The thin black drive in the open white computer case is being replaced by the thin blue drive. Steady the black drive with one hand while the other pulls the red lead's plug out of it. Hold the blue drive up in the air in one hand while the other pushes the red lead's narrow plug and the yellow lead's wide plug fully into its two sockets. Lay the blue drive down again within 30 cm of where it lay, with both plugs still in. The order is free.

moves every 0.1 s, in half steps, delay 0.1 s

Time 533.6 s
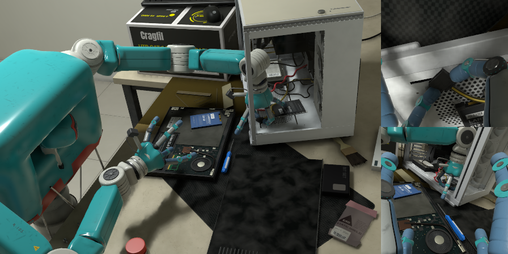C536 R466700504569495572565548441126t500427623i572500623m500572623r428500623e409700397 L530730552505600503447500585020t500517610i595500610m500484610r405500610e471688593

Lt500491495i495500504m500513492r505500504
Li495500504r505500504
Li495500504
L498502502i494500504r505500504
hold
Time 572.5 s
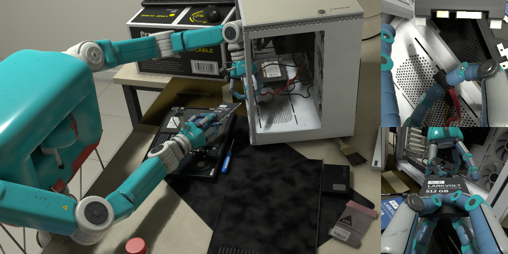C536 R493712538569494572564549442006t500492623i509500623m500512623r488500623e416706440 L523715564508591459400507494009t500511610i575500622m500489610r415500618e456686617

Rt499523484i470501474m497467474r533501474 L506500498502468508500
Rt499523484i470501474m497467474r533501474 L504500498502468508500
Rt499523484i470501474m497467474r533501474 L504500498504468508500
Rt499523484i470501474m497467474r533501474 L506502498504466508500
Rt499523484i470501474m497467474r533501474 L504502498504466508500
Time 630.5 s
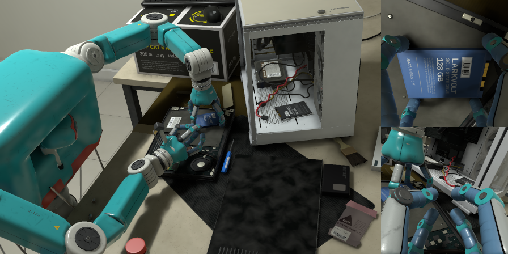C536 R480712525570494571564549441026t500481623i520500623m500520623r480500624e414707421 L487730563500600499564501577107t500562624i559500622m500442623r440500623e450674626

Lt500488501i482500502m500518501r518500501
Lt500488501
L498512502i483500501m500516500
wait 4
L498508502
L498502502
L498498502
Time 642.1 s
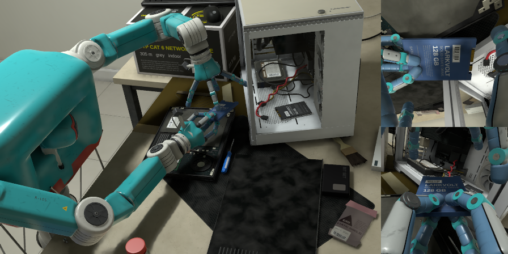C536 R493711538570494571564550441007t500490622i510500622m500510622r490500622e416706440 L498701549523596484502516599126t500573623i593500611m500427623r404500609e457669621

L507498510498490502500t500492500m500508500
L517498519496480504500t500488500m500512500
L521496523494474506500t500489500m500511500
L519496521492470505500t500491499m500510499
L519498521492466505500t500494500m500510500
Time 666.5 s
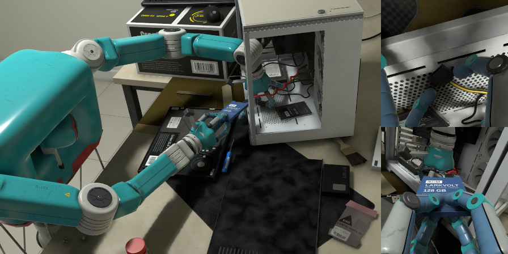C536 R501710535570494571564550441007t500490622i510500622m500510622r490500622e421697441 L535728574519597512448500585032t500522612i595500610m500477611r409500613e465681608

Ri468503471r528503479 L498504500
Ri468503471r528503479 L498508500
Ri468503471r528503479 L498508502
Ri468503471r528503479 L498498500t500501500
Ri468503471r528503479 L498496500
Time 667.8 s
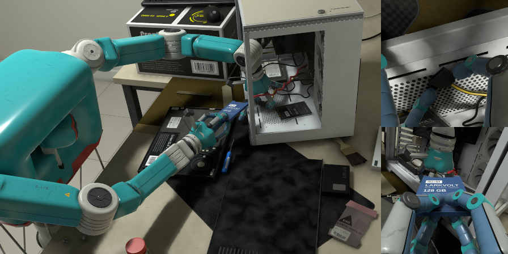C536 R501710535570494571564550441007t500490622i510500622m500510622r490500622e421697441 L535729574519597512448500585028t500520611i594500610m500479611r405500610e465681608

Ri468503471r528503479 Lt500496500m500505500
Ri468503471r528503479 Lm500505500
Ri468503471r528503479 L500498502t500501500m500501500
Ri468503471r528503479 L500500502t500497497i501500499m500507496r501500501
Ri468503471r528503479 Lt500492495i498500501m500513492r503500503
Ri468503471r528503479 L498502500t500489493i495500504m500516489r506500505
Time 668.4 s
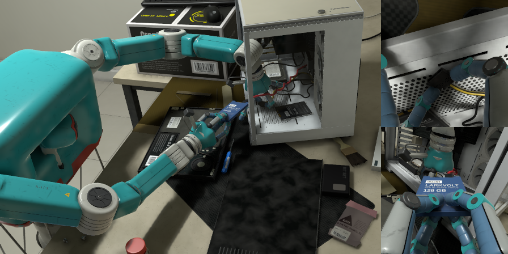C536 R501710535570494571564550441007t500490622i510500622m500510622r490500622e421697441 L535730574519597512448500585020t500517611i594500611m500484611r404500609e465681608

Ri468503471r528503479 Lt500490494i494500504m500515490r507500505
Ri468503471r528503479 Li496500503r506500504
Ri468503471r528503479 Li497500502r505500504
Ri468503471r528503479 L498502500r506500504
Ri468503471r528503479
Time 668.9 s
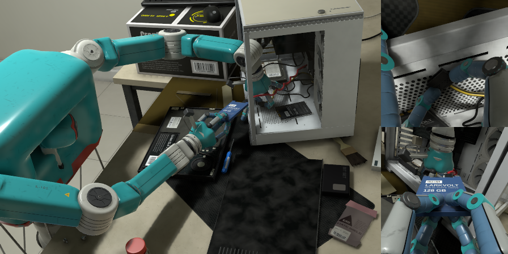C536 R501710535570494571564550441007t500490622i510500622m500510622r490500622e421697441 L535730574519597512448500585019t500517611i587500616m500484611r412500615e465682608

Ri468503471r528503479
Ri468503471r528503479 Li498500501r504500502
Ri468503471r528503479 Lr505500502
Ri468503471r528503479
Ri468503471r528503479 L500502502r505500502
Ri468503471r528503479
Ri468503471r528503479
Ri468503471r528503479
Ri468503471r528503479
Ri468503471r528503479
Ri468503471r528503479
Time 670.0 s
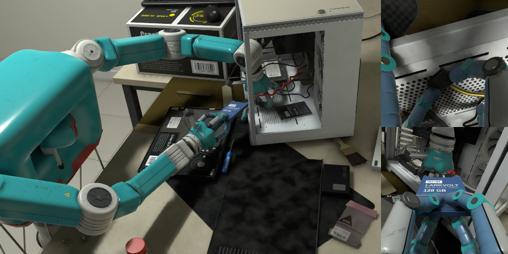C536 R501710535570494571564550441007t500490622i510500622m500510622r490500622e421697440 L535730574519598512448500585019t500517611i586500617m500484611r424500621e465682608

Ri468503471r528503479 L498494504
Ri468503471r528503479 L492484507
Ri468503471r528503479 L487472511500496498500
Ri468503471r528503479 L481464513498492500500t500492495m500513492r501500501
Ri468503471r528503479 L479468513494484500500t500493496m500511494
Ri468503471r528503479 L479478511492474500500
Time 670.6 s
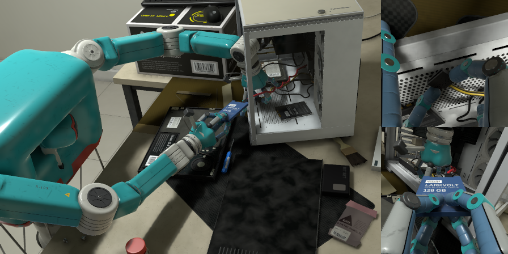C536 R501710535570494571564550441007t500490622i510500622m500510622r490500622e421697440 L532724577518598512444501583019t500517611i580500620m500484611r424500622e463679612

Ri468503471r528503479 L477484509488468501500
Ri468503470r528503479 L477486511488466501500
Ri468503470r528503479 L477486511488466501500
Ri468503470r528503479 L479486511488466501500
Ri468503470r528503479 L481488509490466501500m500512492
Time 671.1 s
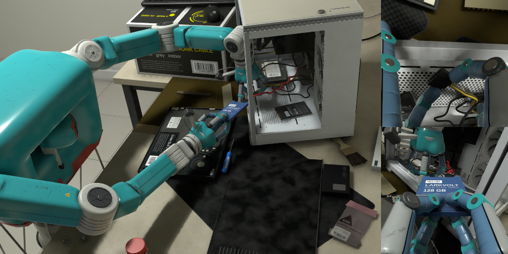C536 R501710535570494571564550441007t500490622i510500622m500510622r490500622e421697440 L526721579515599507423507564019t500516611i580500620m500484611r425500622e460678616

Ri468503470r528503479 L488492507490464499500t500493495
Ri468503470r528503479 L492496505490464499500t500492495
Ri468503470r528503479 L496498504490466501500m500513492
Ri468503470r528503479 L496498502490466501500
Ri468503470r528503479 L498498502490466501500m500513491
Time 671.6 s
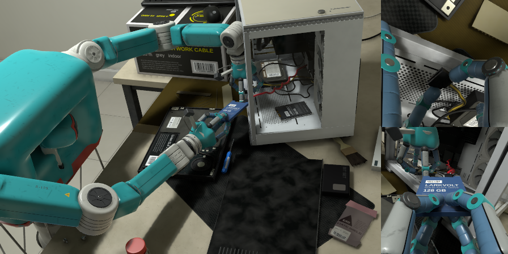C536 R501710535570494571564550441007t500490622i510500622m500510622r490500622e421697440 L524720581513599502407512534019t500516611i580500620m500484611r425500622e457678619

Ri468503470r528503479 L498498502492466502500m500514491
Ri468503470r528503479 L498500502492464502500t500491494
Ri468503470r528503479 L498500502490464501500
Ri468503470r528503479 L498500502490466501500m500514490
Ri468503470r528503479 L502502500490466501500m500515490
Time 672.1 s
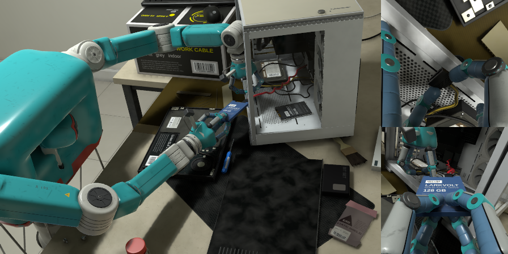C536 R501710535570494571564550441007t500490622i510500622m500510622r490500622e421697440 L523720581512599497401512500019t500516611i580500620m500484611r425500622e456680619

Ri468503470r527503479 L504504498490466501500
Ri468503470r527503479 L506508498490466503500
Ri468503470r527503479 L506508498490466503500
Ri468503470r527503479 L508506496490466503500
Ri468503470r527503479 L506508496490466503500
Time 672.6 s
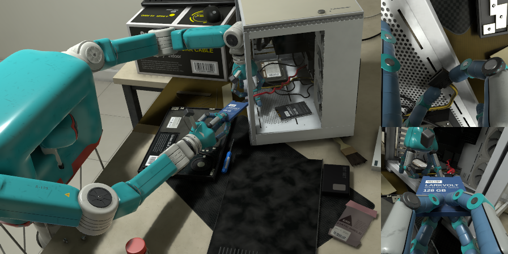C536 R501710535570494571564550441007t500490622i510500622m500510622r490500622e421697440 L525722580511599491406507467019t500516611i580500620m500484611r425500622e456683618

Ri468503470r527503479 L508510495490468501500
Ri468503470r527503479 L510514495492470502500
Ri468503470r527503479 L510516495494476504500
Ri468503470r527503479 L508514496496482502500
Ri468503470r527503479 L504508498498488500500
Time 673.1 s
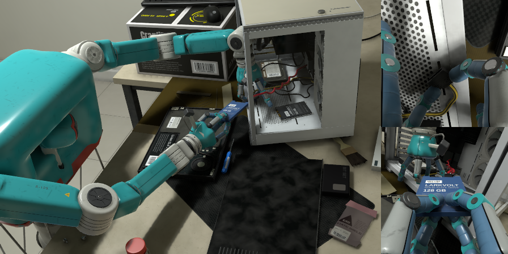C536 R501710535570494571564550441007t500490622i510500622m500510622r490500622e421697440 L528727579511598486420500439019t500516611i580500620m500484611r425500622e457688615

Ri468503470r527503479 L500502500
Ri468503470r527503479
Ri468503470r527503479 L498498500t500492494m500513491
Ri468503470r527503479 Lt500495497m500508495
Ri468503470r527503479 L498500500t500496497m500507496
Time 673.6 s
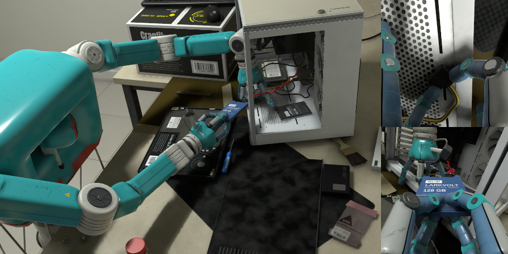C536 R501710535570494571564550441007t500490622i510500622m500510622r490500622e421697440 L529728579512598486423500437019t500516611i580500620m500484611r425500622e457688615

Ri468503470r527503479 L498506500
Ri468503470r527503479 L498510502
Ri468503470r527503479 L498512502t500495498m500510494
Ri468503470r527503479 L498496502t500494498m500512493
Ri468503470r527503479
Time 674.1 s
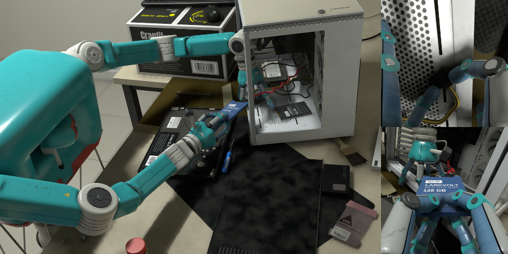C536 R501710535570494571564550441007t500490622i510500622m500510622r490500622e421697440 L529729578512598486423501437019t500516609i580500620m500483611r425500622e457688615

Ri468503470r527503479 Lt500494497
Ri468503470r527503479 L498498500
Ri468503470r527503479
Ri468503470r527503479
Ri468503470r527503479 Lt500493495m500513491
Ri468503470r527503479 Lt500492495m500514490
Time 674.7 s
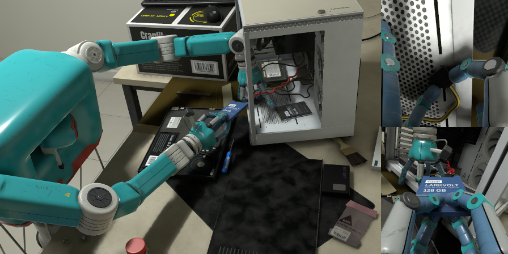C536 R501710535570494571564550441007t500490622i510500622m500510622r490500622e421697440 L529728578512598486423500437019t500516611i580500620m500484611r425500622e457688615

Ri468503470r527503479 Lm500515489
Ri468503470r527503480 Lt500494497m500511493
Ri468503470r527503480 Lt500496498m500508495
Ri468503470r527503480 Lm500509495
Ri468503470r527503480 Lt500495497m500510493
Ri468503470r527503480 Lt500494496m500512492
Ri468503470r527503480 Lt500493496m500513491
Ri468503470r527503480 Lt500494496m500512492
Ri468503470r527503480 Lt500495497m500510493
Ri468503470r527503480 Lt500494496m500512492
Ri468503470r527503480 Lt500495497m500510493
Ri468503470r527503480 Lt500496498m500509495
Ri468503470r527503480 Lm500508495
Ri468503470r527503480 Lm500509495
Ri468503470r527503480 Lt500495497m500510493
Ri468503470r527503480 Lt500494496m500512492
Ri468503470r527503480 Lt500493496m500513491
Ri468503470r527503480 Lt500496498i503500498m500509495
Ri468503470r527503480 L500500502t500499499i501500499m500503498
Ri468503470r527503480 L500502502t500501500i501500500m500499500
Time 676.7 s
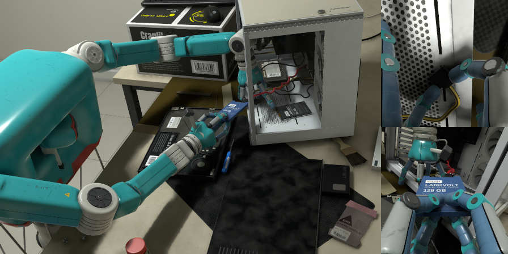C536 R501710535570494571564550441007t500490622i510500622m500510622r490500622e421697440 L529728578512598486423500437019t500516611i581500620m500484611r425500622e457688615

Ri468503470r527503480 L498504500t500502500m500498500
Ri468503470r527503480 L498504500t500504500m500496500
Ri468503470r527503480 Lt500505500m500495500
Ri468503470r527503480 Lt500506501i508500495m500493500r490500495
Ri468503470r527503480 Lt500506502i508500494m500496500r485500491
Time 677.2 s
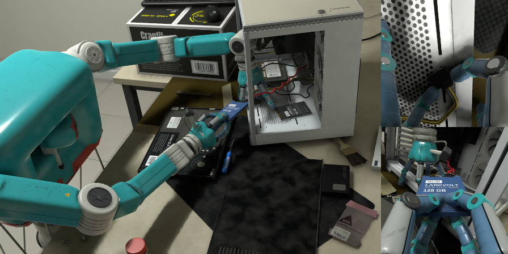C536 R501710535570494571564550441007t500490622i510500622m500510622r490500622e421697440 L529729578512598486423500437025t500519609i581500620m500481611r425500622e457689615

Ri468503470r527503480 Lt500506502r485500490
Ri468503470r527503480 Lt500505503i509500493r488500491
Ri468503470r527503480 Lt500505503i510500492r492500494
Ri468503470r527503480 Li509500493
Ri468503470r527503480 Lt500504503r497500497
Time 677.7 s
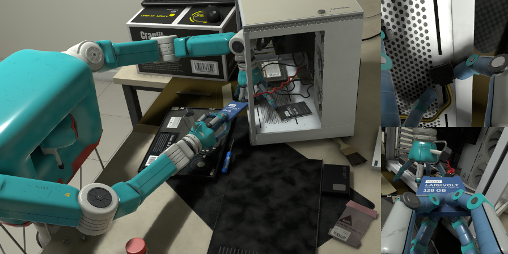C536 R501710535570494571564550441007t500490622i510500622m500510622r490500622e421697440 L529729579512598486423500437033t500523610i591500613m500477611r407500611e457688615

Ri468503470r527503480 Li502500498
Ri468503470r527503480 L498500500498502498500t500503503
Ri468503470r527503480 L496498498495506492500t500503503
Ri468503470r527503480 L492496498493510486500t500503503i502500498r500500501
Ri468503470r527503480 L492496498493510484500t500503503
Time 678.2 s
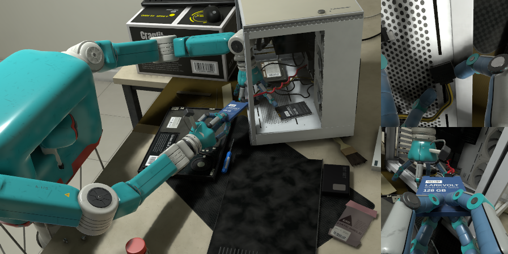C536 R501710535570494571564550441007t500490622i510500622m500510622r490500622e421697440 L529729578514598484422501438033t500524611i594500610m500477611r405500608e456689616

Ri468503470r527503480 L494498498495508488500i503500497r499500500
Ri468503470r527503480 L496502498t500502503
Ri468503470r527503480
Ri468503470r527503480 Li502500498
Ri468503470r527503480
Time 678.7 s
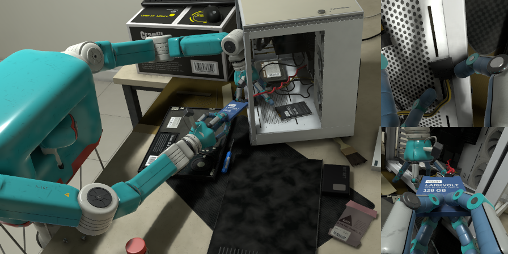C536 R501710535570494571564550441007t500490622i510500622m500510622r490500622e421697440 L528728578521595479418506442033t500524612i594500610m500477611r404500609e452690619

Ri468503470r527503480
Ri468503470r527503480 Lt500502502
Ri468503470r527503480 L498504498500504502500t500500499m500502500
Ri468503470r527503480 L498504496500510504500t500496498i501500499m500507497r501500501
Ri468503470r527503480 L498504494502512506500t500493496i499500501m500512494r504500503
Ri468503470r527503480 L498502494502514508500t500491495i496500503m500514491r507500505
Ri468503470r527503480 L498500496500510506500t500492496i495500504m500511494r506500505
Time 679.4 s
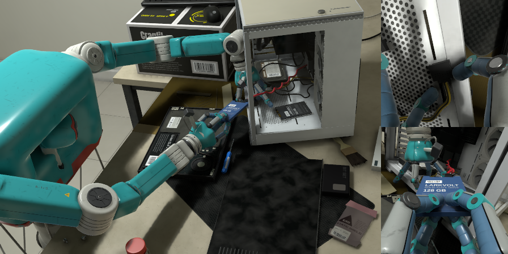C536 R501710535570494571564550441007t500490622i510500622m500510622r490500622e421697440 L527729577517596478415503447024t500520609i593500612m500483609r405500610e454690618

Ri468503470r527503480 L498496498500504502500t500503503i504500496m500493505r496500497
Ri468503470r527503480 L498496500t500504504m500492506
Ri468503470r527503480 Lt500505504i504500497m500491505
Ri468503470r527503480 Li504500496m500496502
Ri468503470r527503480 L498500498t500505503i502500498m500499500
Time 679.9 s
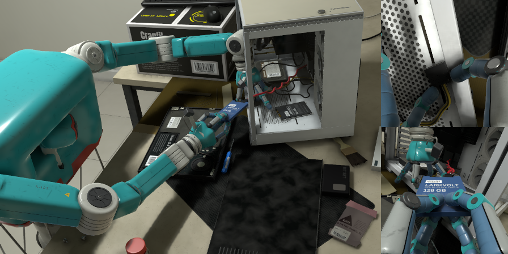C536 R501710535570494571564550441007t500490622i510500622m500510622r490500622e421697440 L527729576513597478413500451025t500519610i592500612m500480612r405500610e455689617

Ri468503470r527503480 L496500494t500505503i503500497
Ri468503470r527503480 L496500492t500505503
Ri468503470r527503480 Lt500505503
Ri468503470r527503480 Lt500505503
Ri468503470r527503480
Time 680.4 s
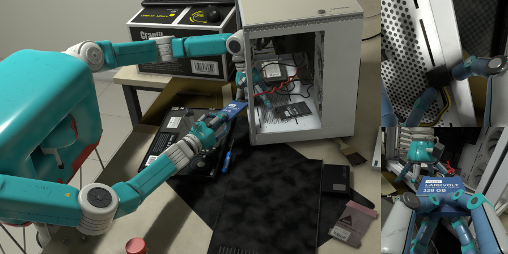C536 R501710535570494571564550441007t500490622i510500622m500510622r490500622e421697440 L527729575513597478413500451029t500521611i596500608m500479612r404500609e455689616

Ri468503470r527503480
Ri468503470r527503480 L498502500500498500500t500504503
Ri467503470r527503480 L500502502500494500500
Ri467503470r527503480 L502502502500492500500t500504504
Ri467503470r527503480
Ri467503470r527503480 L500502500
Ri467503470r527503480
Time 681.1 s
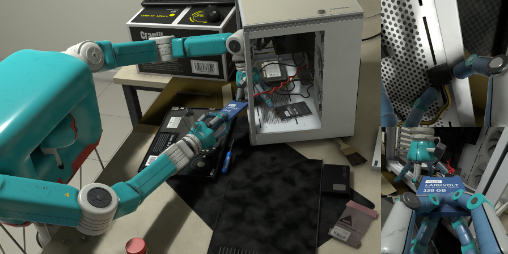C536 R501710535570494571564550441007t500490622i510500622m500510622r490500622e421697440 L527729576514597478415500448031t500522612i596500608m500479612r404500609e455689616

Ri467503470r527503480
Ri467503470r527503480 Lt500496500m500506499
Ri467503470r527503480 Lt500495500
Ri467503470r527503480
Ri467503470r527503480 Lt500497500m500505500
Ri467503470r527503480 Lt500497500m500505500
Ri467503470r527503480 Lt500499500m500502500
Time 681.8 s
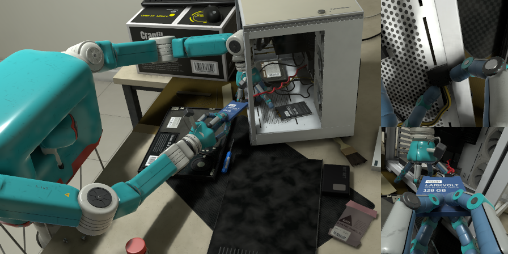C536 R501710535570494571564550441007t500490622i510500622m500510622r490500622e421697440 L527729576514597478415500448020t500517611i596500608m500484611r404500609e455690616

Ri467503470r527503480 Lt500497497i498500502m500508494r501500501
Ri467503470r527503480 Lt500491494i496500504m500516487r503500503
Ri467503470r527503480 Lt500487491i495500504m500521482r506500505
Ri467503470r527503480 L498502500i495500504m500519484r506500505
Ri467503470r527503480 Lt500486491i495500504m500520485r506500504
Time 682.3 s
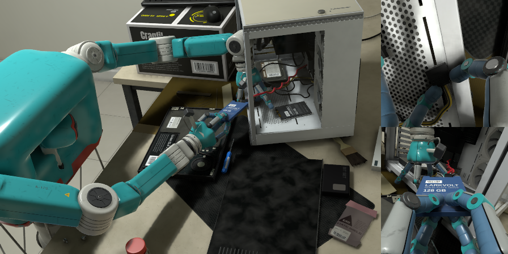C536 R501710535570494571564550441007t500490622i510500622m500510622r490500622e421697440 L527729576514597478415500448017t500517610i593500611m500487610r407500611e455690616

Ri467503470r527503481 Li495500504r505500504
Ri467503470r527503481 Li494500504m500520484r505500504
Ri467503470r527503481 Li494500504m500521483r506500504
Ri467503470r527503480 Li495500503r503500502
Ri467503470r527503480 Li494500503
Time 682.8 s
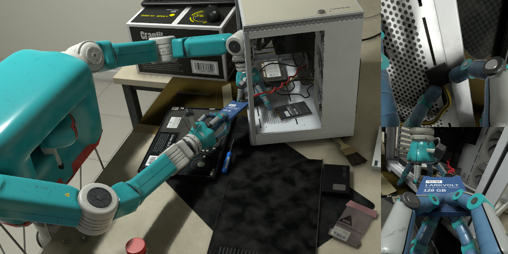C536 R501710535570494571564550441007t500490622i510500622m500510622r490500622e421697440 L527729576514597478415500448017t500516610i585500617m500486611r415500617e455690616

Ri467503470r527503480 Lr501500501
Ri467503470r527503480 Li495500502
Ri467503470r527503480 Li495500502
Ri467503470r527503480 Li496500502r499500499
Ri467503470r527503480
Ri467503470r527503480
Ri467503470r527503480
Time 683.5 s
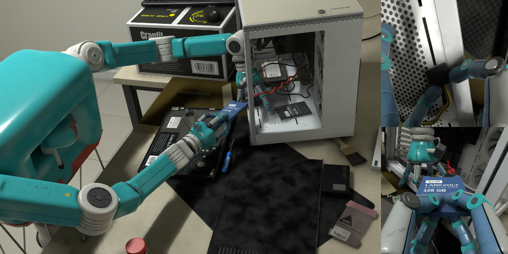C536 R501710535570494571564550441007t500490622i510500622m500510622r490500622e421697440 L527729576514597478415500448017t500516610i576500621m500486611r418500619e455690616

Ri467503470r527503480
Ri467503470r527503480
Ri467503470r527503480
Ri467503470r527503480
Ri467503470r527503480 L498498502
Ri467503470r527503480 L496490502
Ri467503470r527503480 L488482505500504498500
Ri467503470r527503480 L479476511498510498500t500490493i499500500m500516488r497500498
Ri467503469r527503480 L475478516496516498500t500493495i498500501m500510493
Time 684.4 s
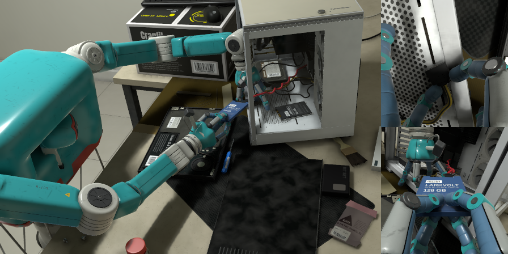C536 R501710535570494571564550441007t500490622i510500622m500510622r490500622e421697440 L526727576514597478414501450017t500517611i575500622m500487611r419500620e453688619

Ri467503469r527503480 L475478514496522496500t500494496i499500500
Ri467503469r527503480 L477476511496526494500
Ri467503470r527503480 L479474509496526494500i501500500
Ri467503469r527503480 L484474507496526494500t500492495m500512492r496500498
Ri467503469r527503480 L486474503496526494500t500493495m500510493
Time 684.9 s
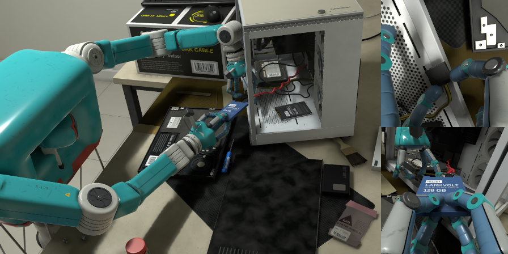C536 R501710535570494571564550441007t500490622i510500622m500510622r490500622e421697440 L520721579513595472405504468017t500517611i574500622m500487611r419500620e449686623

Ri467503469r527503480 L488474501496526494500t500494496m500509494
Ri467503469r527503480 L490474497498526494500
Ri467503469r527503480 L495474492498526494500
Ri467503469r527503480 L497474488498526492500
Ri467503469r527503480 L497478486496524492500
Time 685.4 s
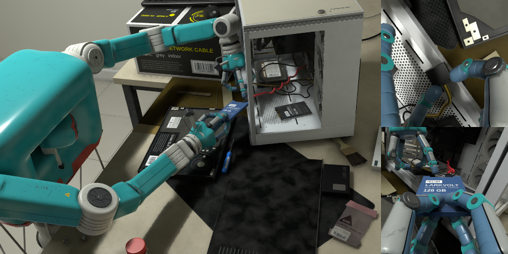C536 R501710535570494571564550441007t500490622i510500622m500510622r490500622e421697440 L518715579511594467401509492017t500517611i575500622m500487611r416500618e448684625

Ri467503469r527503480 L499480484498524492500
Ri467503469r527503480 L501484480498524492500t500493496m500510494r501500500
Ri467503469r527503480 L501486476498526492500
Ri467503469r527503480 L502490474499526490500
Ri467503469r527503480 L502492470501524490500m500511493r504500502
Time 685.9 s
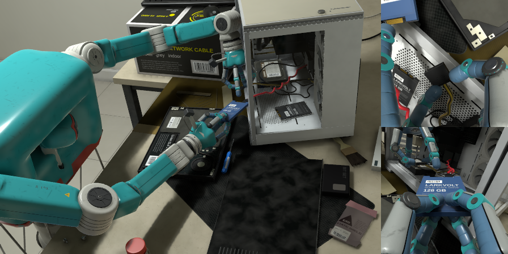C536 R501710535570494571564550441007t500490622i510500622m500510622r490500622e421697440 L518711573510592463403517516016t500516611i575500622m500487611r417500618e451683623

Ri467503469r527503480 L502496468501524490500r505500503
Ri467503469r527503480 L504496466501522490500
Ri467503469r527503480 L506500464500520492500
Ri467503469r527503480 L506500464498516494500
Ri467503469r527503480 L504500472498510496500
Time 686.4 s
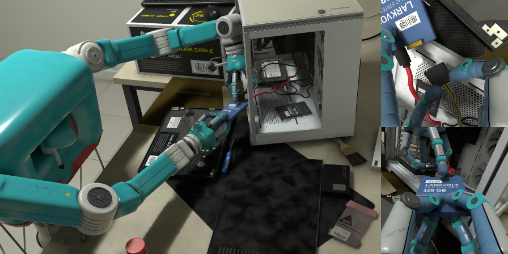C536 R501710535570494571564550441007t500490622i510500622m500510622r490500622e421697440 L520710564510591461410525537016t500516611i575500622m500487611r421500621e455685619

Ri467503469r527503480 L501498486
Ri467503469r527503480
Ri467503469r527503480
Ri467503469m501469473r527503480 L498498502
Ri467503469m501469473r527503480 L496498500502502500500
Ri467503469m501469473r527503480 L494498496506506502500
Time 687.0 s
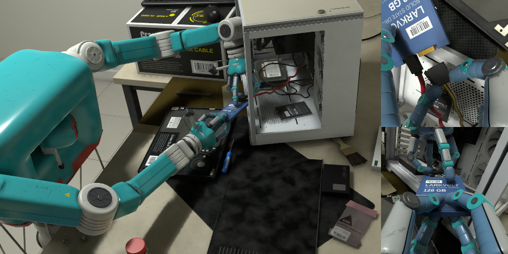C536 R501710535570494571564550441007t500490622i510500622m500510622r490500622e421697440 L520711560509591460413527541016t500516611i575500622m500487611r422500621e457686617

Ri467503469m501469473r527503480 L495498492508506502500
Ri467503469m501469473r527503480 L495500492508506502500
Ri467503469m501469473r527503480 L493500492508506504500
Ri467503469m501469473r527503480 L492498494506506504500
Ri467503469m501469473r527503480 L494498494t500491494m500514491
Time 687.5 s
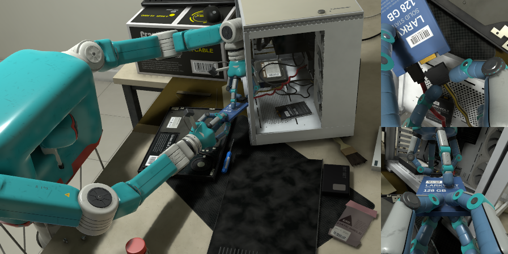C536 R501710535570494571564550441007t500490622i510500622m500510622r490500622e421697440 L519711559504594466414521547016t500516611i575500622m500487611r422500621e459685614

Ri467503469m501469473r527503480 Lt500490493m500516489
Ri467503469m501469473r527503480 Lt500488492m500518487
Ri467503469m501469473r527503480 Lt500486490m500520484
Ri467503469m501469473r527503480 Lt500485489m500521482
Ri467503469m501469473r527503480 Lt500484488m500522481
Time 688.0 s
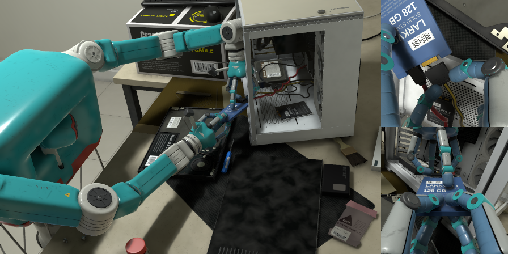C536 R501711535570494571564550441007t500490622i510500622m500510622r490500622e421697440 L519712558503594466415520548016t500516611i575500622m500487611r422500621e460684614

Ri467503469m501469473r527503480 Lt500485489m500521483
Ri467503469m501469473r527503480 L498496500t500487490m500519485
Ri467503469m501469473r527503480 L498494502t500488492m500518487
Ri467503469m501469473r527503480 Lt500489492m500516488
Ri467503469m501469473r527503480 L496494502t500490493m500515489
Ri467503469m501469473r527503480 Lm500514490
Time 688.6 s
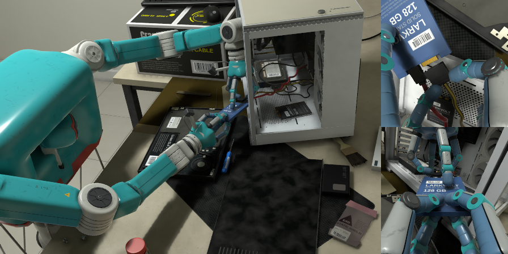C536 R501710535570494571564550441007t500490622i510500622m500510622r490500622e421697440 L519711558503594466415520548016t500516612i575500622m500487611r422500621e460684614

Ri467503469m501469473r527503480 Lt500492495m500512492
Ri467503469m501469473r527503480 Lt500495496m500508495
Ri467503469m501469473r527503480 Lt500496497i501500499m500507496
Ri467503469m501469473r527503480 L498498500502500498500i503500499r499500499
Ri467503469m501469473r527503480 L498498498506500496500t500495497i503500498r498500499
